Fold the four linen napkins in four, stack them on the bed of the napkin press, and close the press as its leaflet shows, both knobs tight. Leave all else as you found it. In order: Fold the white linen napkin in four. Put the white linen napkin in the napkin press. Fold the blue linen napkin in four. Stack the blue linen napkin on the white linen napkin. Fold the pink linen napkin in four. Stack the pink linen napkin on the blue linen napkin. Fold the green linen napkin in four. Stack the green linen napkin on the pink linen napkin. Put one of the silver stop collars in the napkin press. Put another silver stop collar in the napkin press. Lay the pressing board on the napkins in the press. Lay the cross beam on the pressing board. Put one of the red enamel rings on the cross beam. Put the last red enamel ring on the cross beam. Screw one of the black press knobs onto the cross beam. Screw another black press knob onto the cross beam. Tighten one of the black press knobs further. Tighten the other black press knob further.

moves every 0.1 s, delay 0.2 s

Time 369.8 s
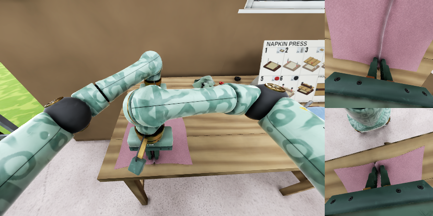C541 R490588292500600500400500497010e561541305 L488588351500600500400500497010e440546298 E497541

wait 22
L500504500
hold
L500503499
R500503500
hold
R501502500
hold
hold
hold
hold
hold
hold
hold
R500503500
hold
R500502500
L500504500
hold
L500503499
hold
hold
R500503500500500500495 L500503500500500500495
R500502500500500500495 L500503500500500500495
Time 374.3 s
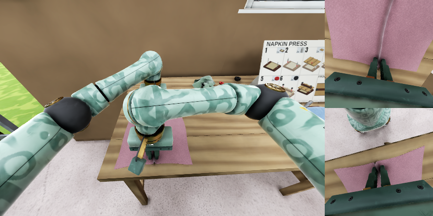C541 R490588292500600500400500497010e561541305 L488588351500600500400500497010e440546298 E497541

hold
L500503499
hold
hold
hold
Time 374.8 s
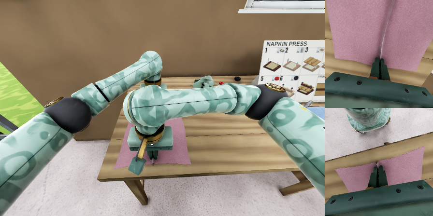C541 R490588292500600500400500497002e561541305 L488588351500600501400500497002e440546298 E497541

hold
hold
hold
hold
hold
hold
hold
L500504499
hold
R500503500 L500503499
hold
R500502500
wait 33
R500497500 L500497500
R500490500 L500490500499500499500
R500480499 L500481499499500499500
R500474498 L500474499
R502473498 L502472499500499499500
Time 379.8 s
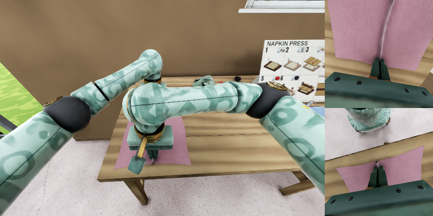C541 R490585291500600500400500497002e561536305 L488585351501600500400501497002e440543298 E497541

R504472498500499499500 L503472498500499497500
R506471497 L505472497500500497500
R509472495 L508472496500499496500
R512474494 L511473494500499496500
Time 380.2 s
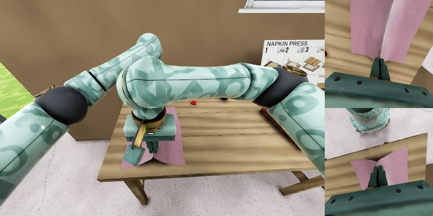C541 R491573291500600500400500496002e562525304 L489573351504600500400504497002e441536298 E497541

R514475494 L512474493501500496500
R515478493500499500500 L513478493501500496500
R516481492e515489495 L515481493500499496500
R517485492 L516484492500499495500
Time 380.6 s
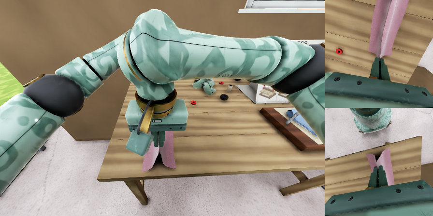C541 R497561289500600500400500496002e568516301 L494561348510600501401510496002e442530298 E497541

R518488491 L517487491500499494500
R520488490499499500500 L519488491500500493500
R522489489 L522489489500500492500
R525492488 L524492488500500493500
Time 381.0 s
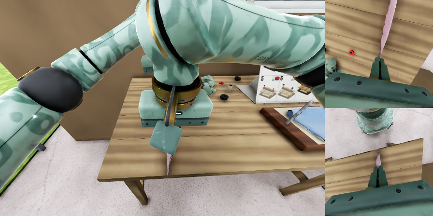C541 R505555285500600501400500495002e576512299 L502555345518598501402518495002e444528297 E497541

R526494487 L524494488500499493500
R522496489 L522496490500499494500
R515498492 L516497492500500495500
R507499496e509495494 L508499496
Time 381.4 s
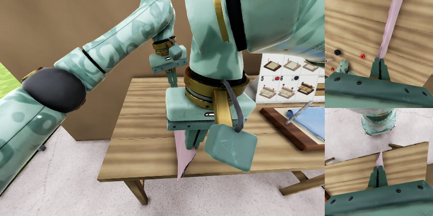C541 R514552281500600500400500494002e584510295 L511552341527596501404527494002e445528298 E497541

R502499498e504496497
hold
hold
hold
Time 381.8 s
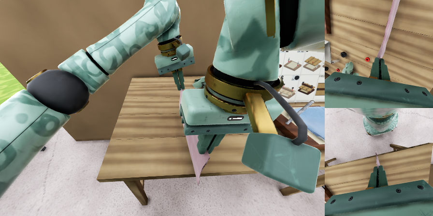C541 R519551279500600500400500495002e589509293 L515551338531595501405531494002e446529297 E497541

hold
hold
R500500499 L499500500
hold
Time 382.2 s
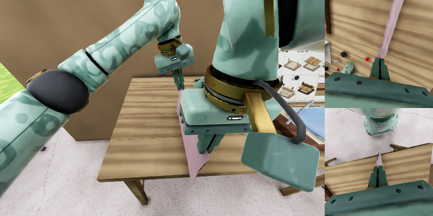C541 R519551279500600500400500495002e589509293 L515551338531595501405531494002e446529297 E497541

hold
hold
hold
hold
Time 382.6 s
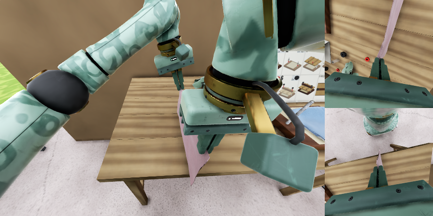C541 R519551279500600500400500495002e589509293 L515551339531595501405531494002e446529297 E497541

hold
hold
hold
hold
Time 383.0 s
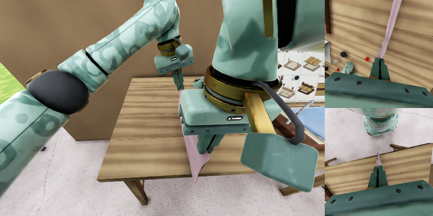C541 R519551279500600500400500494002e589509293 L515551339531595501405531494002e446529297 E497541

hold
hold
hold
hold
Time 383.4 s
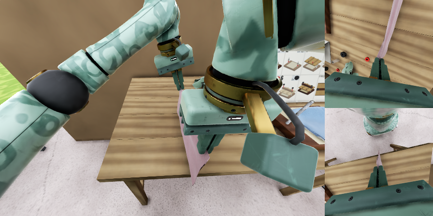C541 R519551279500600500400500494002e589509293 L515551339531595501405531494002e446529297 E497541

hold
hold
hold
hold
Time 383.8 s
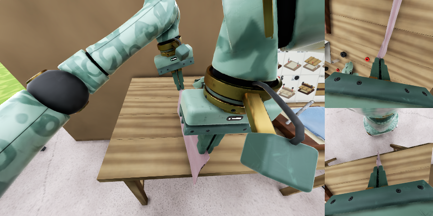C541 R519551279500600500400500494002e589509293 L515551339531595501405531494002e446529297 E497541

hold
hold
hold
Le497496499
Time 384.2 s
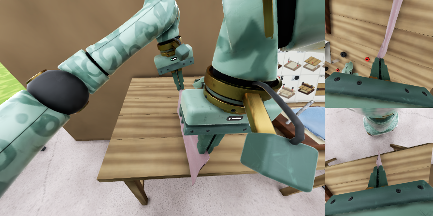C541 R519551279500600500400500495002e589509293 L515551339531595501405531494002e446529297 E497541

Le494488499
L500499499e492482498
Le493479497
Le494478496
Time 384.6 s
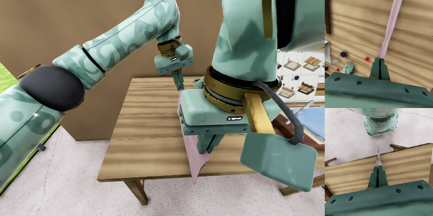C541 R519551279500600500400500494002e589509293 L515551339531595501405531494002e444525297 E497541

L500499499e497479496
Le497478494
Le499482495
hold
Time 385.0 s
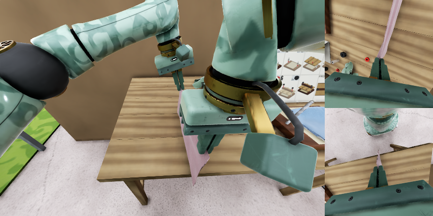C541 R519551279500600500400500495002e589509293 L515551339531595501405531494002e442515295 E497541

hold
hold
hold
R497503499500500499500 L497503499
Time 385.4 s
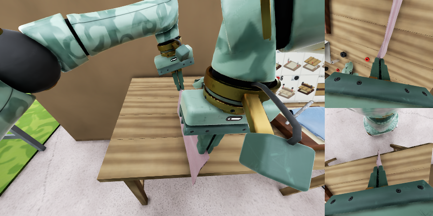C541 R519551279500600500400500494002e589509293 L515551339531595501405531494002e442513294 E497541

R494508499500500497500 L494507498500500499500
R491512499500500496500 L491511498500500498500
R489514499501500495500 L488514498500500497500
R488515498501499495500 L488516498501500497500
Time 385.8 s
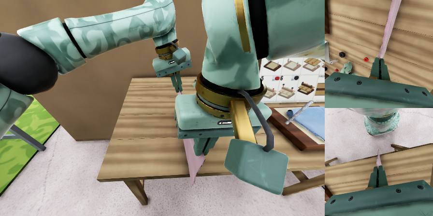C541 R516554279504600500400504494002e584509295 L513554338533595501406533494002e437515295 E497541

R487515498500500495500 L487515498501500497500e479507501
R487515498500500495500 L487514497500500497500
R487515499501500495500 L486514497500500497500
R486515499501500495500 L486515498500500496500
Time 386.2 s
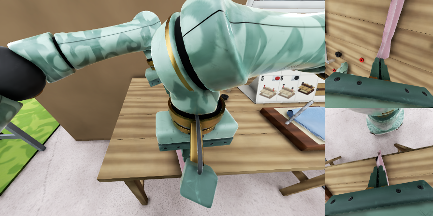C541 R511561278512599500401512494002e574510298 L507561338537593502407537495002e427519295 E497541

R486514499500500495500 L486514498500500496500
R486514498500500494500 L486514499500500497500
R486514499501500494500 L486513499500500497500
R485513499501500495500 L486513498500500496500
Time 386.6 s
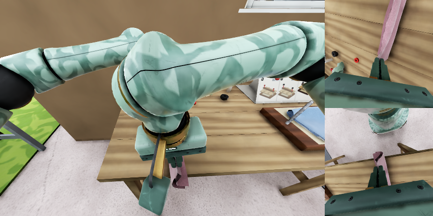C541 R504568278521598501402521494002e562511300 L501568337542591502409542495002e418525295 E497541

R485513498501500495500 L485513498500500497500
R485512498501500495500 L485513498500500497500
R485512499500500495500 L484513498500500497500
R484512499500500495500 L484512499500500497500
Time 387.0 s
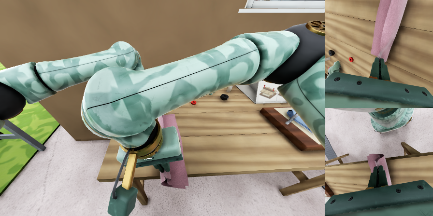C541 R498574277529596502405529495002e550512300 L494574337547588502412547495002e410532293 E497541

R484512499501500495500 L484512499500500497500
R484512499501500495500 L484511498501500496500e482509492
R484511498500500495500 L484511498501500496500
R484511498500500495500 L483511498500500497500
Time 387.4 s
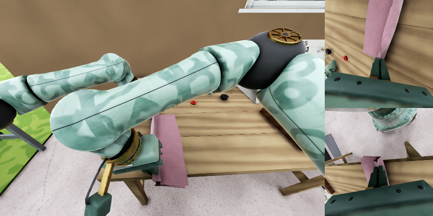C541 R490580277537593502407537495002e538515298 L487580336551586503414551495002e402537289 E497541

R484511499501499495500 L484510499500500497500
R487508499501499496500 L488508499500500497500
R490505499500500497500 L491506499
R495503499 L495503499
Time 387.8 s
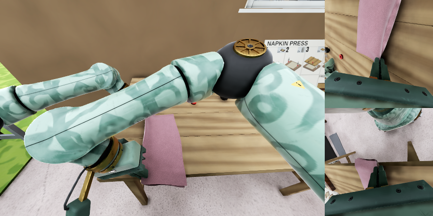C541 R484585277545589503411545494002e527517295 L480584336556583503417556495002e396541286 E497541

hold
hold
hold
hold
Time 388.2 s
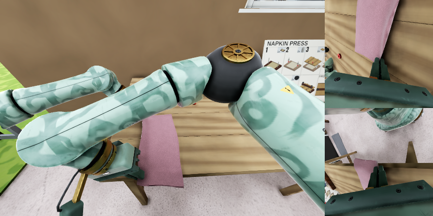C541 R482585276546589503411546494002e525518294 L479585336556583503417556495002e395542285 E497541

hold
L501499499
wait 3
R500499500501500501505 L500499499500500500505
R500499500501500501512 L500498499500500499512
R500498499500500501500
R499498499500501502521 L499498500500500500509
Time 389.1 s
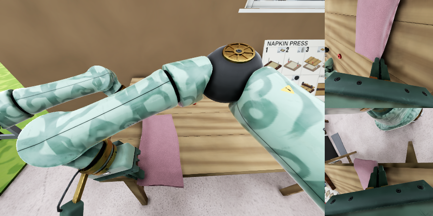C541 R482585277545589503411545495002e525518294 L479585336556583503417556495014e394542285 E497541

R499497499500501502500 L499496500
R498496499499500503504 L498495499501500501504
R493493499499500508500 L492493499500500505500
R488491499500500513504e514507508 L487491499499500509504
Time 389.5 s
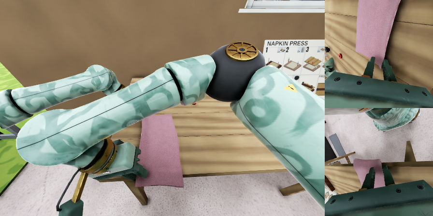C541 R482584276542591503410543495027e527518295 L479584336556583503417556495027e394541285 E497541

R490488499500501515500 L487487498499499512500
R493484499500503514500 L487484497499498513500
R496480500500505513500 L489479496498495514500
R498477501500506512505 L490476495497493515505
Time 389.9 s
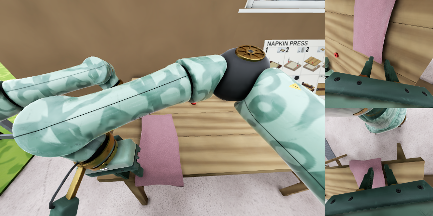C541 R478580276524597502403524496031e534519298 L473579335544590503410544494031e395533285 E497541

R500478501501507511500 L492476493496493515500
R501481501501508510500 L494479491497493513500
R502485502502509506500 L495484491499491509500e507475497
R503488503503510503503 L494488490501490504503e498481493
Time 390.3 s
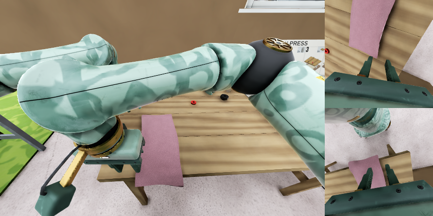C541 R477570277506600501400506506036e543516300 L469569333523597502404523483036e400520286 E497541

R505489504503511502500 L494490489501489502500
R509490505503511502500 L495491488501489502500
R513491506503511502500 L496491487502489501500
R515491506503511501503 L496491486502489501503
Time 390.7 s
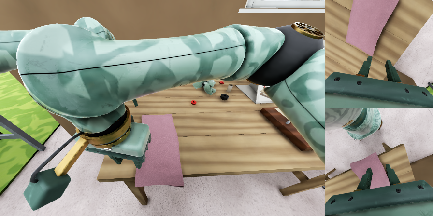C541 R479565279501600505403500522039e548511299 L467564329516599506407517467039e399512282 E497541

R517491507503511501500 L496492485502489502500
R520492509503511502500 L497493484502489502500
R524493510503511502500 L497493483501489502500
R526493510503511501504 L497494481501489502504
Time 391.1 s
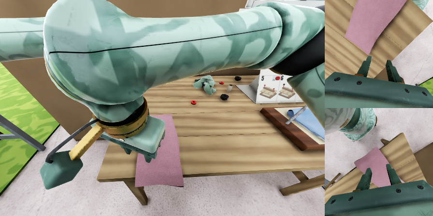C541 R486561282499600509408496539042e558506298 L465561322512599512414516452042e396507278 E497541

R528493511503511501500 L498495480501489501500
R530494512503511501500e534498495 L498495479502489501500
R532495512503511501500 L498495479502489502500
R534496513503511502503 L499496478501489502503
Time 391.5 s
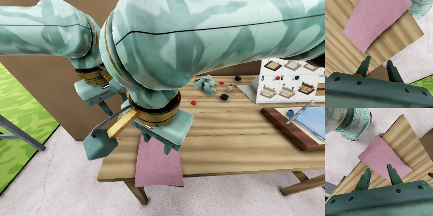C541 R498558288498599514416491553046e572504296 L464558314508598516423516438046e394502273 E497541

R536497514503510502500 L500498476501489502500
R537498514503510501500 L500498476501489502500
R530498511503509500500 L500498480501492501500
R522499509502506500500 L500499485501494501500
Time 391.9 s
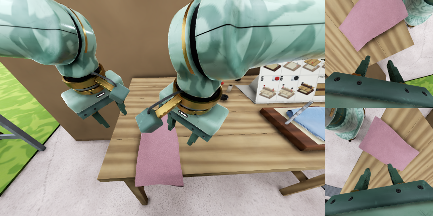C541 R511558293497598518425486565049e585505292 L463558306503598519433516428049e394497270 E497541

R511500505501503500500 L500499493
hold
hold
L500500499
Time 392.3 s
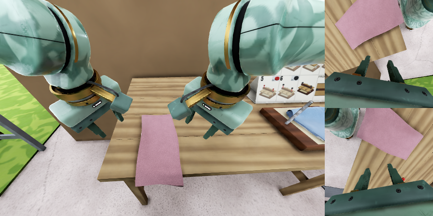C541 R521557298498598521432483571049e595506288 L463557299499598521440517422049e394493267 E497541

L500500499 B499500500
B493500500
R500499499 B481499500
B468499500
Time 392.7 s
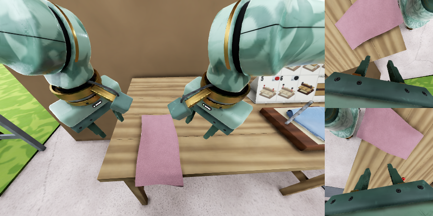C541 R521557298499598521432484571049e595506287 L463557299499598521440516422049e395493266 E497541

B457499500
B448499499
B442498499
B440498500
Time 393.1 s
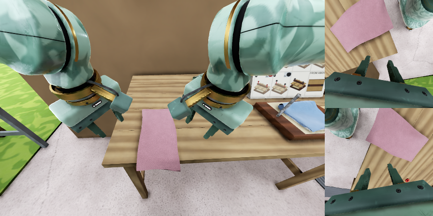C541 R521557298499598521432484571049e595506285 L463557299499598521440516422049e395493264 E497541

B440498500
B445499500
B452499500
B462499500
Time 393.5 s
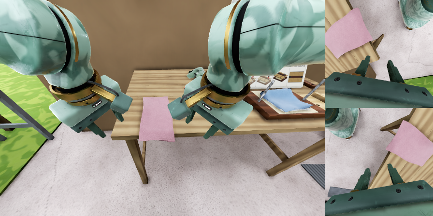C541 R521557298499598521432483571049e595506286 L463557299499598521440516422049e395494265 E497541

B473499500
B487500499
hold
hold
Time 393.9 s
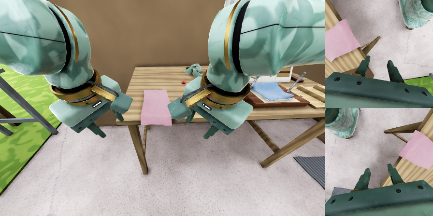C541 R521557298499598522432483571049e594506289 L463557300499598521440517422049e394494268 E497541

hold
hold
hold
hold
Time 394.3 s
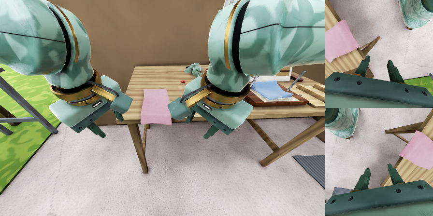C541 R521557298499598521432484571049e595506288 L463557299499598521440516422049e395493267 E497541

hold
hold
R499500502502502502500 L501500501503498498500
R498501506505504504503 L503501504505496496503
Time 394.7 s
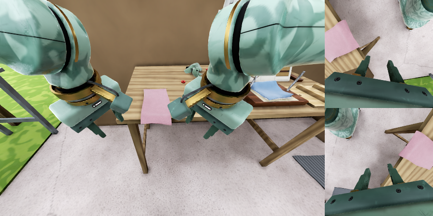C541 R521557298499598521432484571049e595506288 L463557299499598521440516422049e395493267 E497541

R497502509508506506500 L504503507508494495500
R495503511510508508500 L505505509511492494500
R495505512511508509500 L505507509512491493500
R495507513511508509503 L505508509511491492503
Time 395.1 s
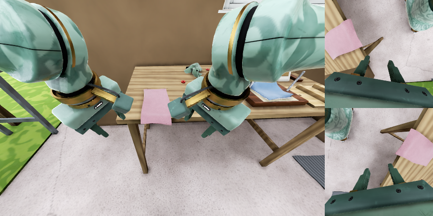C541 R520558300495596528437475574052e596507288 L464558301503596528446525420052e393494267 E497541

R494509513510508509500 L506508510511492492500
R493510512511509509500 L506510510512492492500
R493511512511509509500 L506511510512491492500
R493512512511508509503 L506511510512491493503
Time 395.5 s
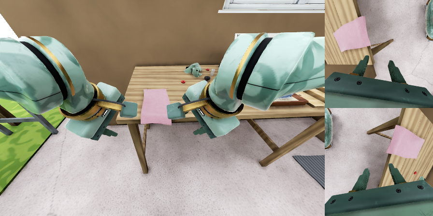C541 R517562307486587546454453575055e597513290 L467562307509587548462547420055e393497269 E497541

R493513512511508509500 L507513510512492493500
R493514512511508508500 L507513510512492492500
R492514512511508508500 L506513511511491492500
R492515512511509509503 L506514511511491492503
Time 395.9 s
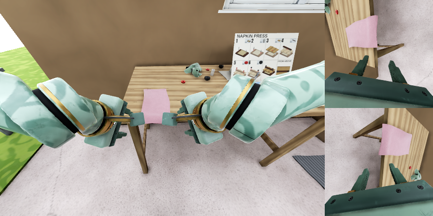C541 R514567312482577560470437571058e595517293 L470567311511578562477563426058e396499273 E497541

R492515512511509509500 L507514511512491492500
R491516512511508509505 L507515511512492493500
R491519512512505507500 L507518511513494495500
R490522512514503504505 L508520511515497497500
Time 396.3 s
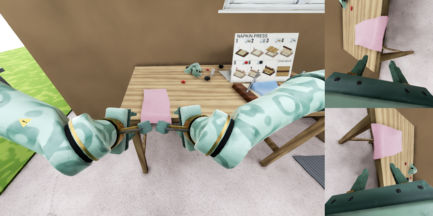C541 R510575318481562576490421561066e587527299 L473575317510562578497578438061e406507284 E497541

R488527511516501502500 L510523510516499499500
R487529510516500501505 L510525510516499501503
R490524512516500501500 L507521512516500501500e513549514
R493517515514500500500 L504515514514500501500e499546507
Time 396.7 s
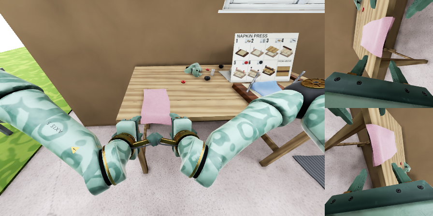C541 R506584323481545587498411546071e580538302 L476583321509545589502589454061e415517292 E497541

R494508520508500500500 L498508519508500500500e493525500
R496503524 L497503523e489507497
R498501523 L497501521e489503496
R498500518 L497500517e490502497
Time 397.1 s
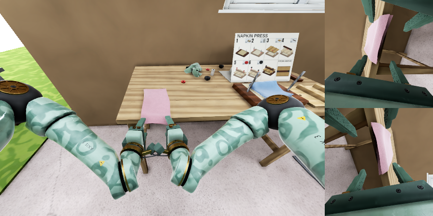C541 R502592332481527594499404527076e574546303 L478590329509527596502596473064e416535295 E497541

R499499509 L498499509e494502498
R500499502 L500499502
hold
hold
